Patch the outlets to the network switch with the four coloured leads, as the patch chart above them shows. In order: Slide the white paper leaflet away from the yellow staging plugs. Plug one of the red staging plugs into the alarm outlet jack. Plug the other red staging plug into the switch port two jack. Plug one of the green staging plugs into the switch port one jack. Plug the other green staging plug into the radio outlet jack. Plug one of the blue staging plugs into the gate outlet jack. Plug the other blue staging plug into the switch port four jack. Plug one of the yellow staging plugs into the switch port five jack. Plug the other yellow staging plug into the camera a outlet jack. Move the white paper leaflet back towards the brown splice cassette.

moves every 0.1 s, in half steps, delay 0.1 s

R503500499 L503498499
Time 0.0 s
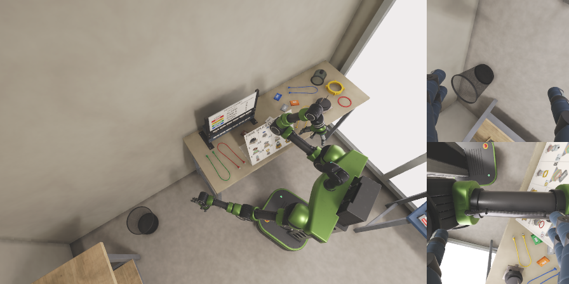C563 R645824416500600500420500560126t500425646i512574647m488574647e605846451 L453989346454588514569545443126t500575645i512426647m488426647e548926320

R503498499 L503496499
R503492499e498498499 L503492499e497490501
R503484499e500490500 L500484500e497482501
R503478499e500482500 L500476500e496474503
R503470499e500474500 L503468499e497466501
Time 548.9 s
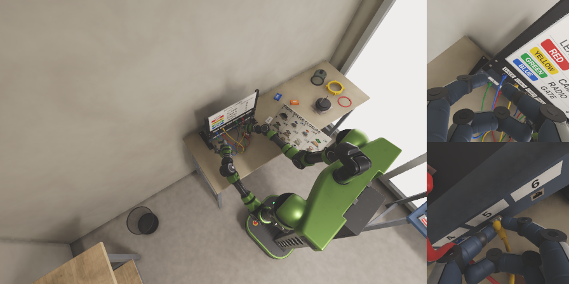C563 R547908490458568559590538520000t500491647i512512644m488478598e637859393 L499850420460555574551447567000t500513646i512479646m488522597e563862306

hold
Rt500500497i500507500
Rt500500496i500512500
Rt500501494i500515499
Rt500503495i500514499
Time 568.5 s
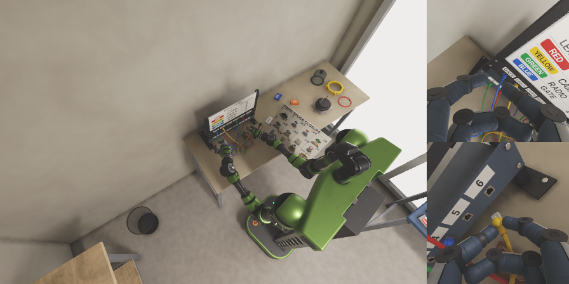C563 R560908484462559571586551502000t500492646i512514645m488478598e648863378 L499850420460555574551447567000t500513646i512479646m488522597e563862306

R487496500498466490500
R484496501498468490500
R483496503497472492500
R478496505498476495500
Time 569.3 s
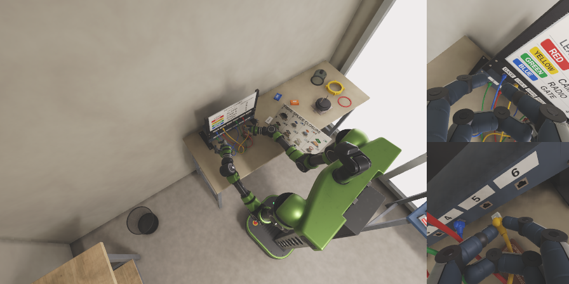C563 R553908485447564556584545529000t500492646i512514645m488478598e643861388 L499850420460555574551447567000t500513646i512479646m488522597e563862306

R486498502500492500500
hold
hold
hold
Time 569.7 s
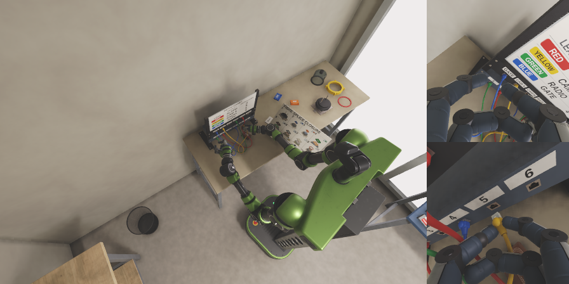C563 R550908486444564552583545534000t500492646i512514645m488478598e641860391 L499850420460555574551447567000t500513646i512479646m488522597e563862306

hold
hold
hold
R500498500
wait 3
R497498501
R496498505501500498500
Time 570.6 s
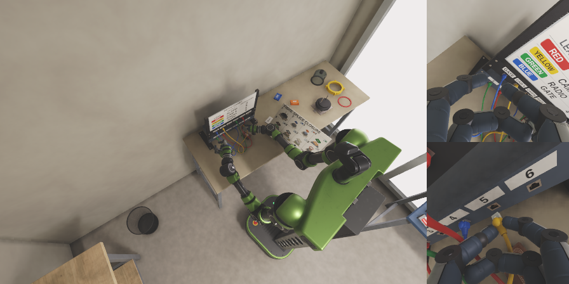C563 R550908486444564552583545534000t500492646i512514645m488478598e641860391 L499850420460555574551447567000t500513646i512479646m488522597e563862306

R494498508
R494498508
hold
R497498501
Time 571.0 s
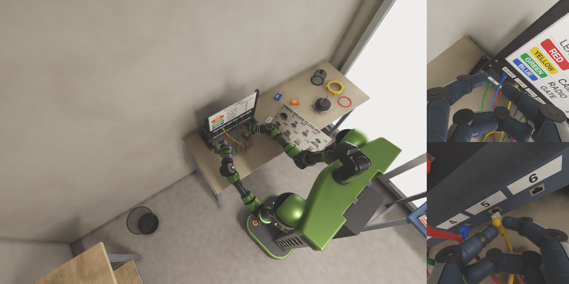C563 R549908488444564552583544534000t500492646i512514645m488478598e640859393 L499850420460555574551447567000t500513646i512479646m488522597e563862306

R500498500
R500498500
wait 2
R500498500502500501500
R501498503
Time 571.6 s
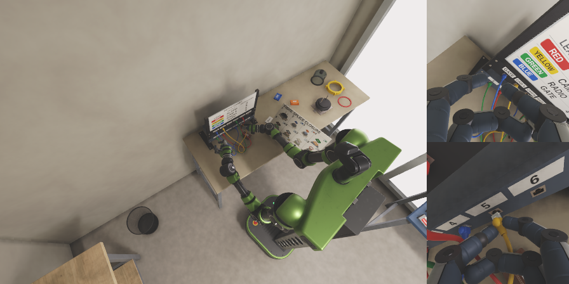C563 R549908488444564552583544534000t500492646i512514645m488478598e639859393 L499850420460555574551447567000t500513646i512479646m488522597e563862306

R500498504
hold
R499498502
hold
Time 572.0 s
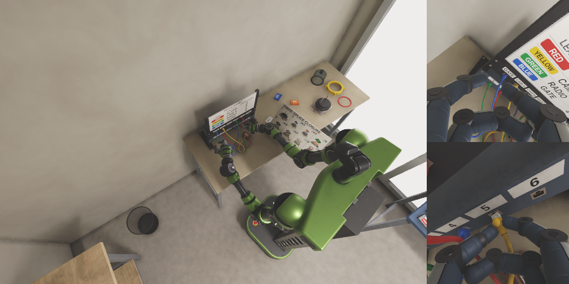C563 R548908489444564553583545534000t500492646i512514645m488478598e639859394 L499850420460555574551447567000t500513646i512479646m488522597e563862306

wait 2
R500498500499500502500
hold
R502498501499502502500
R502498501500506500500
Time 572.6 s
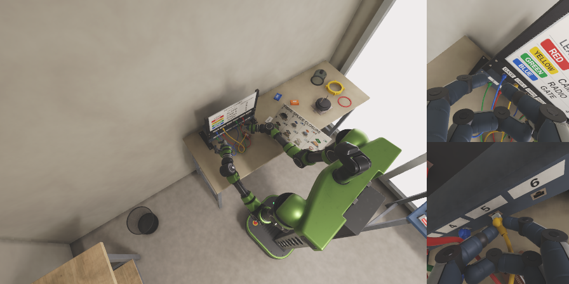C563 R548908489444564553582545534000t500492646i512514645m488478598e639858394 L499850420460555574551447567000t500513646i512479646m488522597e563862306

R498498499500514500500
R495498497502520501500t500497500
R492498498502526501500t500496500
R492500498500526500500t500496499
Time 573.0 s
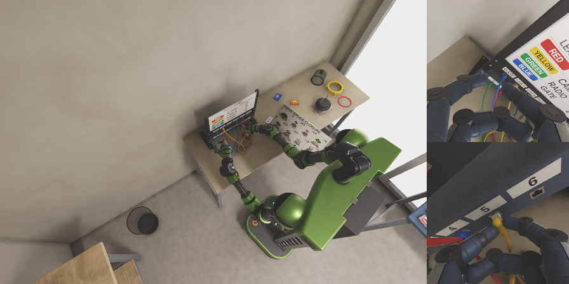C563 R548908489447563556584545528000t500491646i512513645m488478598e639859392 L499850420460555574551447567000t500513646i512479646m488522597e563862306

R489498499500522500500t500504497
R488498501t500515494
R490496502502506501500t500525491
hold
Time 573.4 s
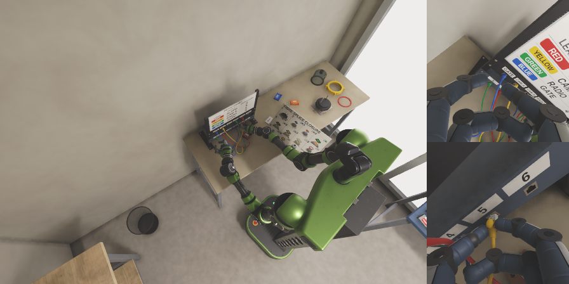C563 R548908489455564563588545517000t500481647i512505641m488478598e639860390 L499849420460555574552447567000t500513646i512479646m488522597e563862306

Rt500512498
Rt500516496
Rt500521494
Rt500526490
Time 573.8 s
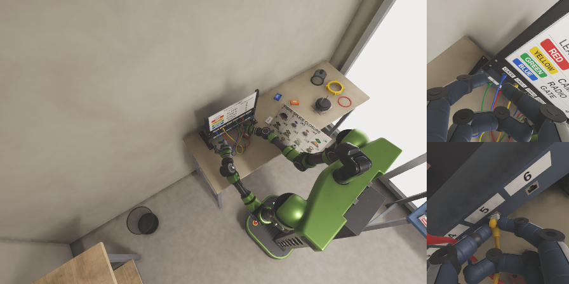C563 R547908489456563564588545516000t500484648i512508642m488478598e638860390 L499849420460555574551447567000t500513646i512479646m488522597e563862306

R497500501505498498500t500530487
R500502500510496498500t500532483
R503504499512494497500
R505504498512494497500
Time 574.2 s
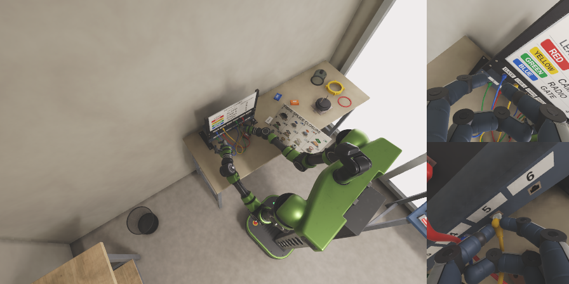C563 R547908489456562565588544518000t500489648i512511644m488478598e638860389 L499849420460555574551447567000t500513646i512479646m488522597e563862306

R507504499510492498500
R507504499504488500500
R508502497502488501500
R508500497500490500500
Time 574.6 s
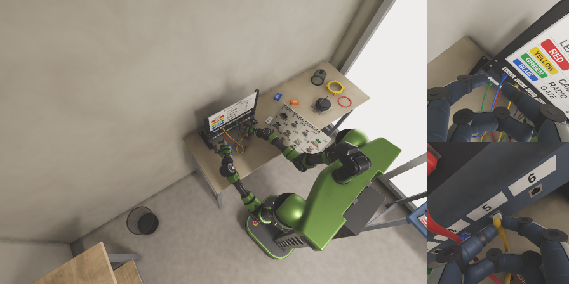C563 R547908489453558567587542525000t500492647i512513644m488478598e639860389 L499850420460555574551447567000t500513646i512479646m488522597e563862306

R509500495
R507500495
hold
hold
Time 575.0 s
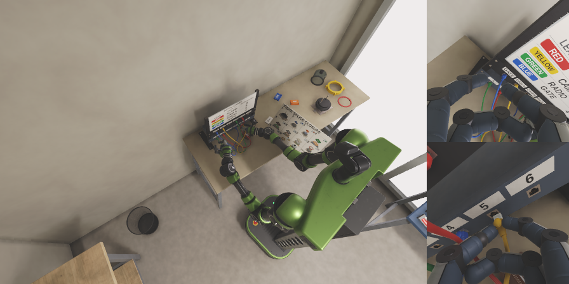C563 R549908488450558564586542529000t500492646i512513644m488478598e640860389 L499850420460555574551447567000t500513646i512479646m488522597e563862306

hold
Rt500498500i500492497
Rt500496500i500499500
Rt500495500
